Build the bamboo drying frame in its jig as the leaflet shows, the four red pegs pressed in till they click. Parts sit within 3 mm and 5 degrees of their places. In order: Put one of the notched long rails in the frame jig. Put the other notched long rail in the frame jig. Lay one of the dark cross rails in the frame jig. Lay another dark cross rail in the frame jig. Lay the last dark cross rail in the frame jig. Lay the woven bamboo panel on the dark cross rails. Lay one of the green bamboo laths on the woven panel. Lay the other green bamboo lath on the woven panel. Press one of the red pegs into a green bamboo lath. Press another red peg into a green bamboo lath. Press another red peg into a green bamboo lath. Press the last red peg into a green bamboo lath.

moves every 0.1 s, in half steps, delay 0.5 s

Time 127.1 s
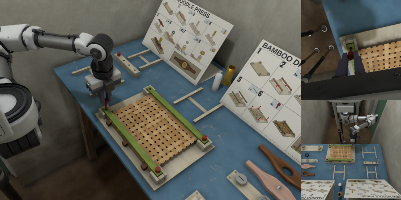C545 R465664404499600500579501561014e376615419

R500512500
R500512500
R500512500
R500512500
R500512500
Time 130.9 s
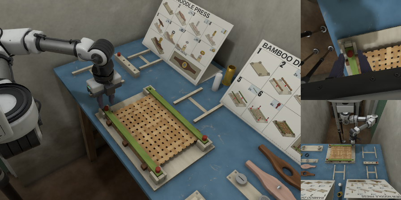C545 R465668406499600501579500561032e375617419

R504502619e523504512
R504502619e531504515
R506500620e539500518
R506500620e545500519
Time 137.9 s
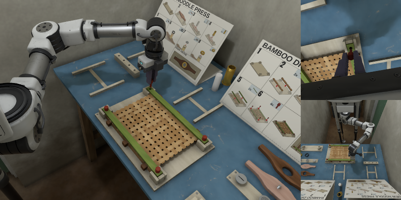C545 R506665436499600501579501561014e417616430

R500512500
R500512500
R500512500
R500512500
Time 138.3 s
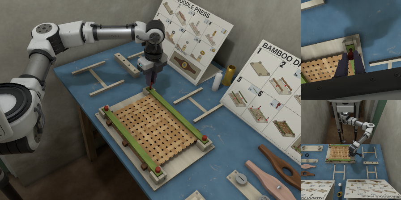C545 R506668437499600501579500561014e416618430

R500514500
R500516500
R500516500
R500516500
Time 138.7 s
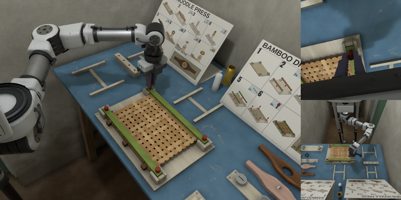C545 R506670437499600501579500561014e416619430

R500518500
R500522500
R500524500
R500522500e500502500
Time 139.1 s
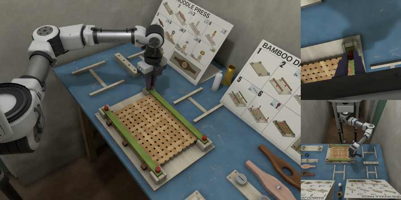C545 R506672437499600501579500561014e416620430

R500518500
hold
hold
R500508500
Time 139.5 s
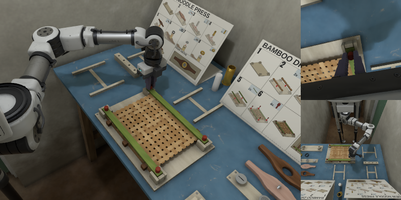C545 R506673437499600501579500561014e416621430

R500504500499500502518
R500502500
hold
hold
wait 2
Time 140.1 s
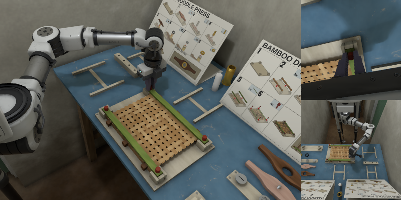C545 R506674437499600501579500561014e416621430

R500498500
R500492500
R500484500500500500503
R500470500501500498500
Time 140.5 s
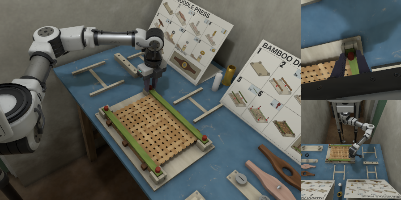C545 R506675437499600501579500562032e416621430

R498456499501500498510
R492442495
R486430489500500500516e487462494
R479422484e484456492
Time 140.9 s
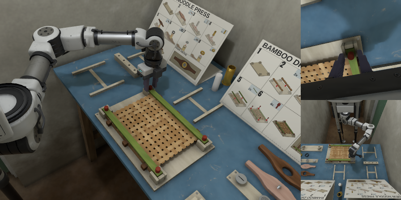C545 R506674437499600501579500561032e416621430

R474418481500500500518e482456491
R474422481e482462491
R476430482e485462490
R483448486
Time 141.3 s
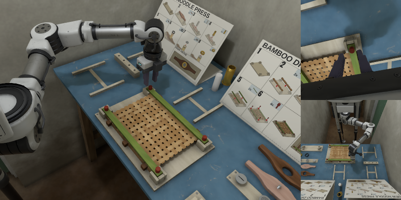C545 R505666436500600501579500562032e415617430

R489466491
R496484495
hold
hold
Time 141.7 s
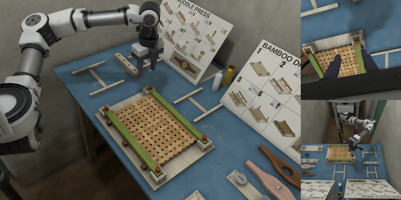C545 R500648432500600502579499562050e412609428

hold
hold
hold
hold
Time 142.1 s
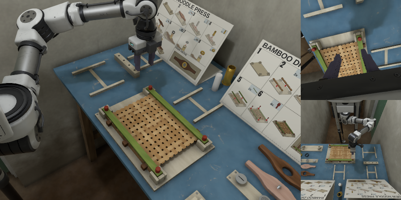C545 R498642430500600501579499562050e410605427

hold
hold
hold
hold
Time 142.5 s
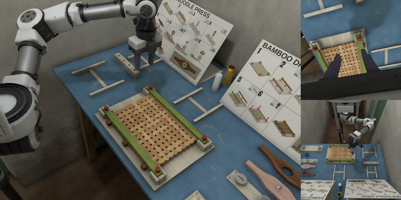C545 R498642430500600501579499562050e410605427

hold
hold
hold
hold
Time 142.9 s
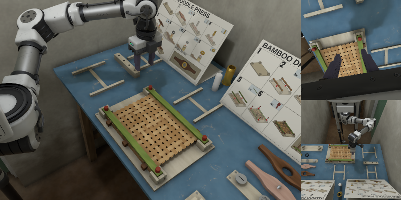C545 R498642430500600501579499562050e410605427

done
